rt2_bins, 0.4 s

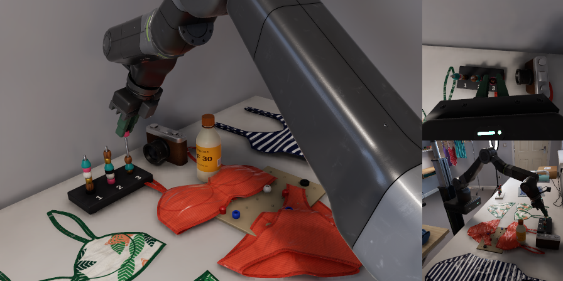R 853 -85 145, 47 17 -87, 33 -94 0, 16. Base. Camera 77 274 526, 70 -55 -45, -62 -78 -1

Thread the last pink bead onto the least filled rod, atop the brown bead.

0 129 128 119 128 128 128 254 128 128 128
